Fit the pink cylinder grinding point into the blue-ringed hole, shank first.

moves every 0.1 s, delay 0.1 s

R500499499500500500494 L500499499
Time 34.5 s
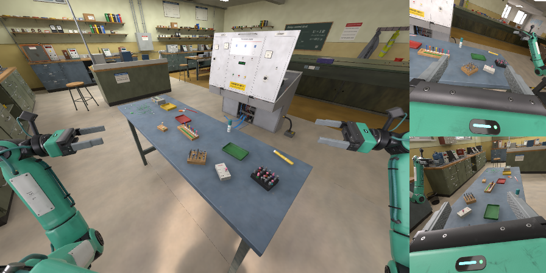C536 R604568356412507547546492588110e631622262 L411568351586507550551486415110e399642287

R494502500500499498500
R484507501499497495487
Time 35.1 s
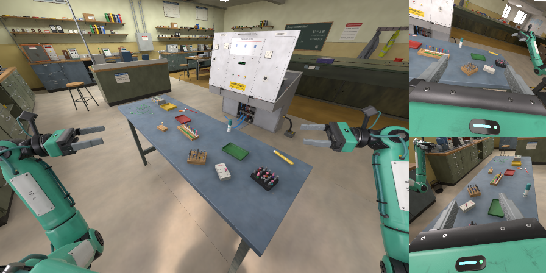C536 R588576358410523536535489593080e630621266 L411568351586507550551486415110e399642287

R453523504497490485500e489494522
R453522504497490485488e489492524
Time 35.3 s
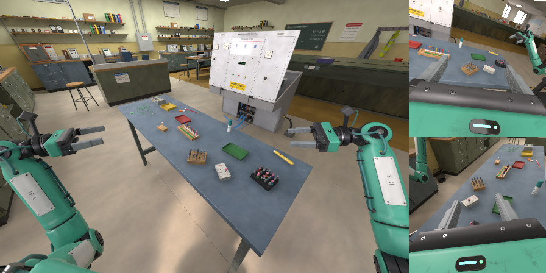C536 R578581359410534529526488596068e628620270 L411568351586507550551486415110e399642287

R455522504497490485500e488491525
R457522503496490485487
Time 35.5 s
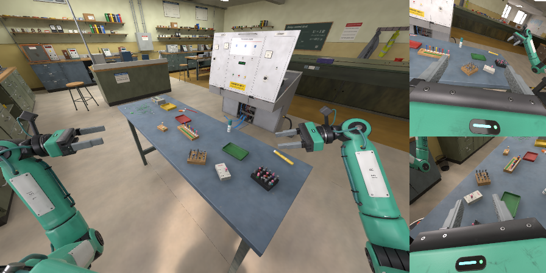C536 R568586360413544521518488598056e625618275 L411568351586507550551486415110e399642287

R461522503496490485500
R464521502497490485495
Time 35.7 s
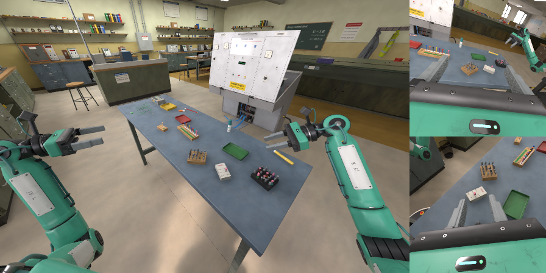C536 R560591361417554513509490599043e623615281 L411568351586507550551486415110e399642287

R464522503497491486500
R462524503497492488496
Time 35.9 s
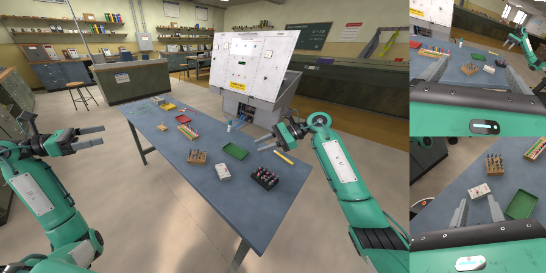C536 R552595362422563506501491600038e619613286 L411568351586507550551486415110e399642287

R461527504498493489500
R462531504498493489497e473500519
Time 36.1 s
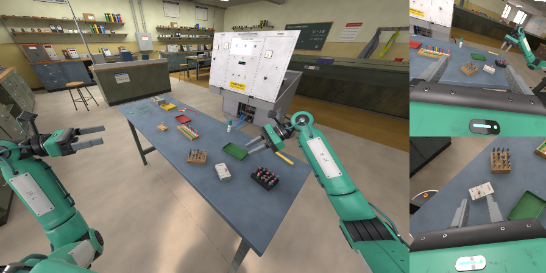C536 R543601363427569501495494600034e615612290 L411568351586507550551486415110e399642287

R465533503498493489500
R469533502498492489500
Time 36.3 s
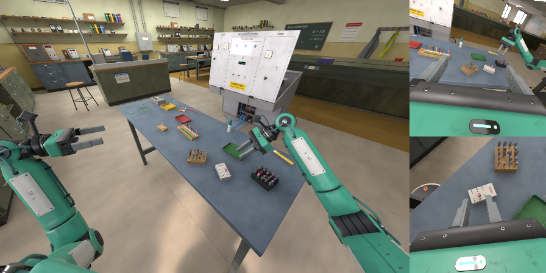C536 R536609363433575495489496599031e609613293 L411569351586507550551486415110e400642287

R477527502498494491500
R484518501499496494500
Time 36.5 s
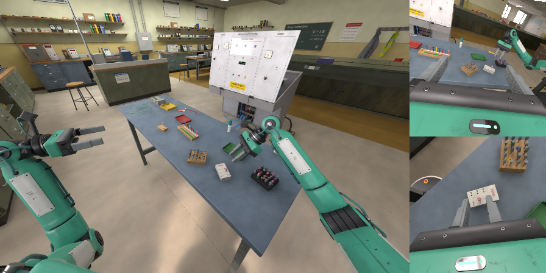C536 R530615364439579491483499599031e605612296 L411569351586507550551486415110e400642287

R491510500499498496500
R497504499500499498500
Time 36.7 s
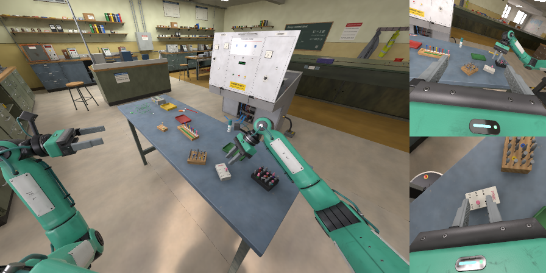C536 R528618364442581489481500598031e603611298 L411569351586507550551486415110e400642287

hold
hold
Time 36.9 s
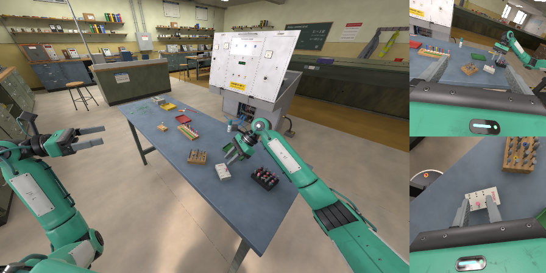C536 R528618364443581489481500598031e603611298 L411569351586507550551486415110e400642287

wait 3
R501498498
hold
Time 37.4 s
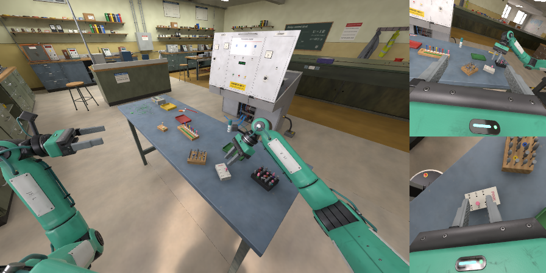C536 R528618364442581489481500598031e603611298 L411569351586507550551486415110e400642287

hold
R501500498500500500492
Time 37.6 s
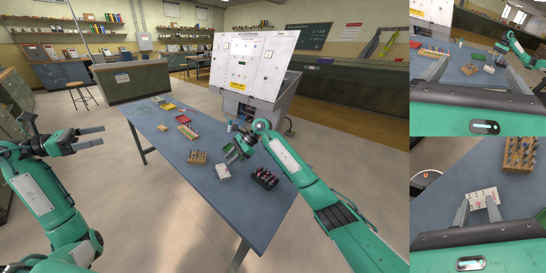C536 R528618364442581489481500598031e603611298 L411569351586507550551486415110e400642287

R498508497
R496517495500500501494
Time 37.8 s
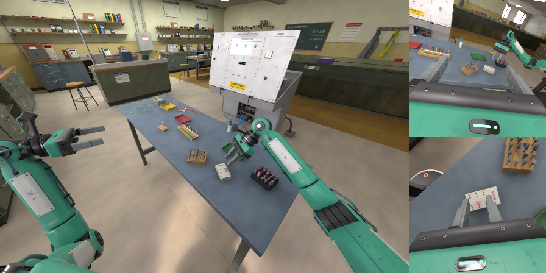C536 R528618364443581489481500598023e603612297 L411569351586507550551486415110e400642287

R496520495
R498517496500500500500
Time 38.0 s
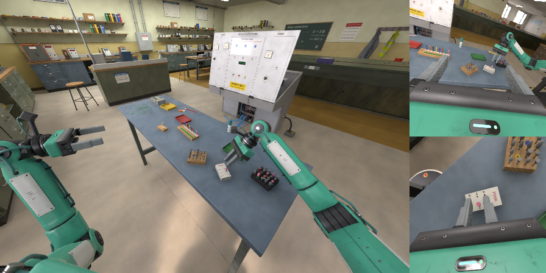C536 R527623363442581489481500598022e603614295 L411569351586507550551486415110e400642287

R499514497
R500512498
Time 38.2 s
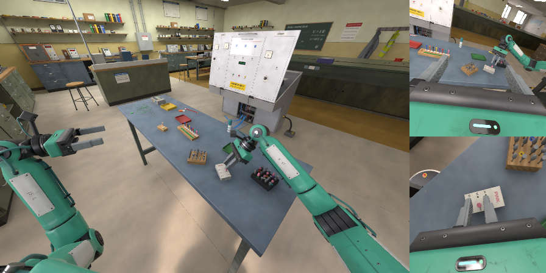C536 R526626363442581489481500598022e603616295 L411569351586507550551486415110e400642287

R501506499
hold
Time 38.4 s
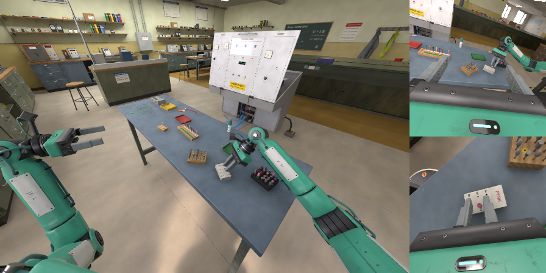C536 R526629362442581489481500598022e603616294 L411569351586507550551486415110e400642287

R501499499
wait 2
R500500500
R500500500500500500493
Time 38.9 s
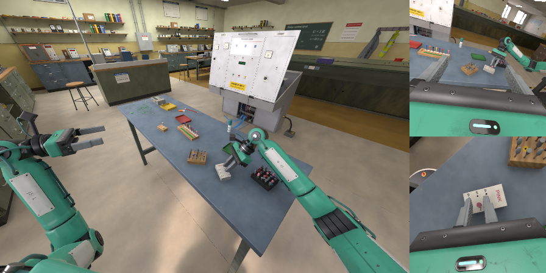C536 R526629363442581489481500598022e603616294 L411569351586507550551486415110e400642287

hold
hold
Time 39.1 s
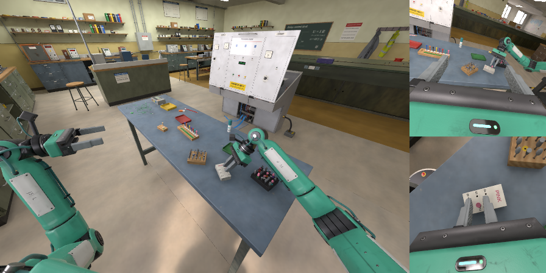C536 R526629363442581489481500598015e603616294 L411569351586507550551486415110e400642287

hold
R501500499500500500486
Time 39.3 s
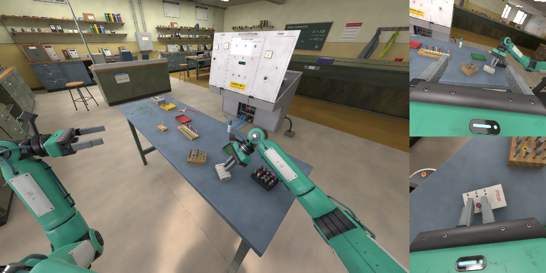C536 R526629363442581489481500598015e603616294 L411569351586507550551486415110e400642287

hold
hold
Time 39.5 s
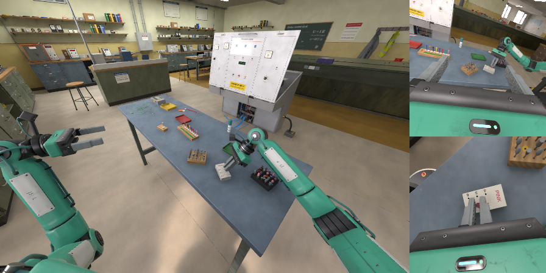C536 R526629363442581489481500598008e603616294 L411569351586507550551486415110e400642287

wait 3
R501493499
R501486499e497497504
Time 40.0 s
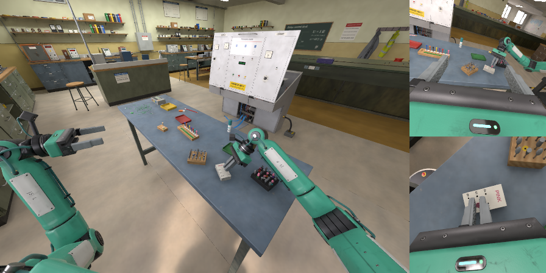C536 R526629363442581489481501598008e603616295 L411569351586507550551486415110e400642287

R500481499
R499479499
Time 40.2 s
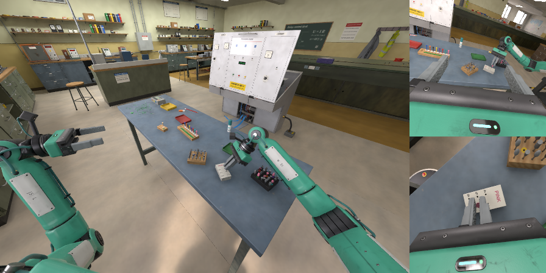C536 R526626363442581489481500598008e602615295 L411569351586507550551486415110e400642287

R497474501500501500500
R494470504500503501500
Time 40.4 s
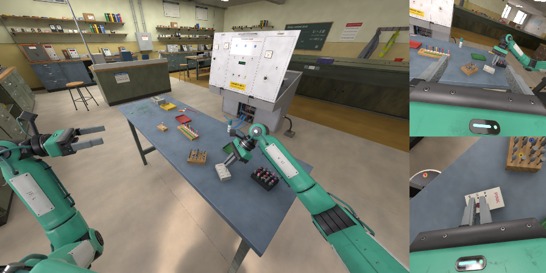C536 R526621363442581489481500598008e602613297 L411568351586507550551486415110e400642287

R485475510500509501500
R477484516500515500500
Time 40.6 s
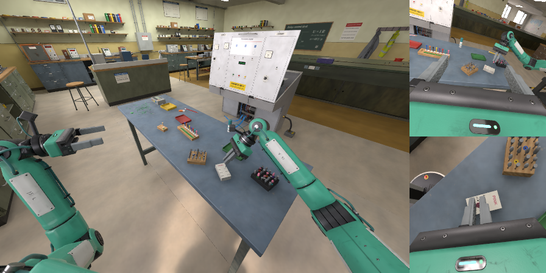C536 R524615365442581491485500599008e600610300 L411568351586507550551486415110e400642287

R470490521500519500500
R469494523500520500500e476499510
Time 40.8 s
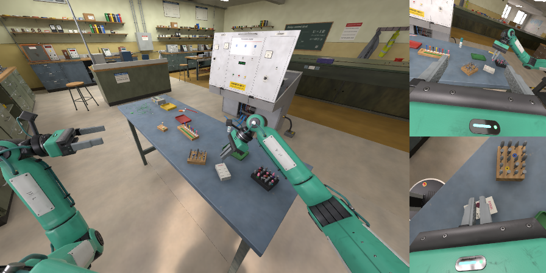C536 R518612369441581498497501600008e596609302 L411568351586507550551486415110e400642287

R472497521500520501500
R476498518501519501500
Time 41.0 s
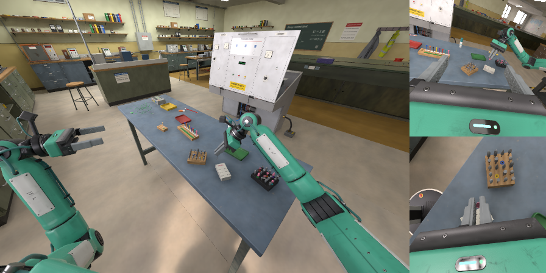C536 R511612374442581506511501599008e592609304 L411568351586507550551486415110e400642287

R478499517501519500500
R477500517501520500500
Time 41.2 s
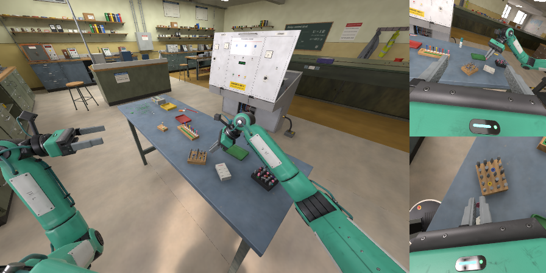C536 R506612378443581514525501597008e588609305 L411568351586507550551486415110e400642287

R476501518500520500500
R476501518500519500500
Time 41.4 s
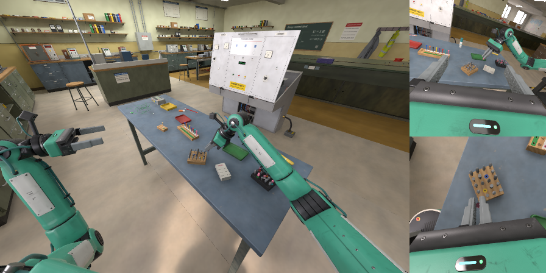C536 R501612382446581522539501592008e584608307 L411568351586507550551486415110e400642287

R478501517500518500500e474498506
R480501515501517501500
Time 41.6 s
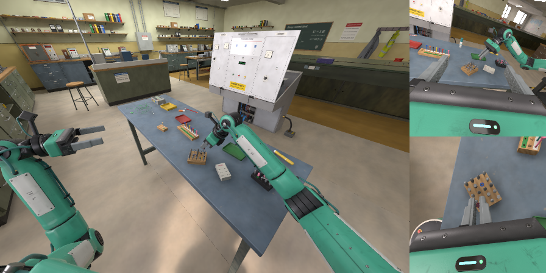C536 R496612386449581529551501586008e579608308 L411568351586507550551486415110e400642287

R485500511501513501500
R490499507501508500500
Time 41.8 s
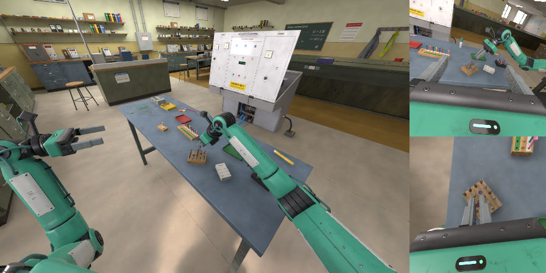C536 R492613389453581535561501579008e575608309 L411568351586507550551486415110e400642287

R496499503500504500500
R499499500
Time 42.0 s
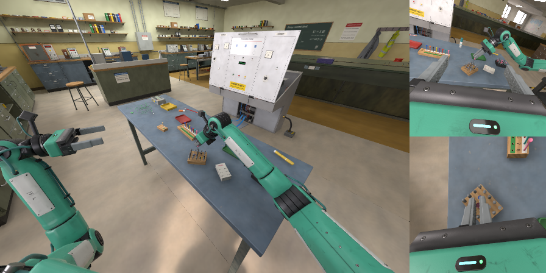C536 R490613391455581538565501576008e573607309 L411568351586507550551486415110e400642287

hold
hold
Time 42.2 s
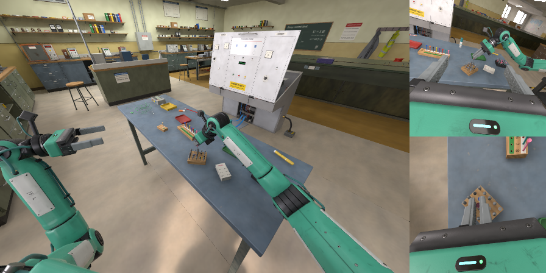C536 R490613391455581538565501576008e573607309 L411568351586507550551486415110e400642287

R495502503500501500500
R490506508
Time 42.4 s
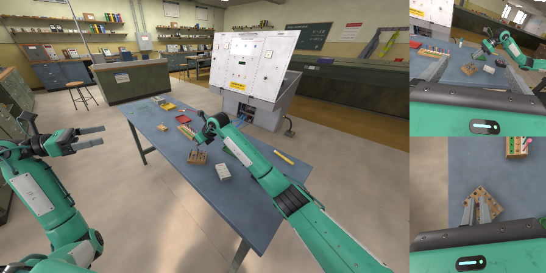C536 R489613391455581538566501575008e572607309 L411568351586507550551486415110e400642287

R490512508
R493515506
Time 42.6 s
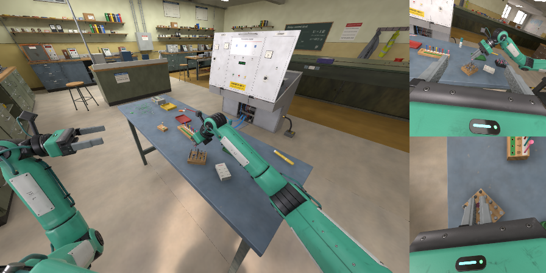C536 R486616394455581538566501575008e570606310 L411568351586507550551486415110e400642287

R497515502
R499513500
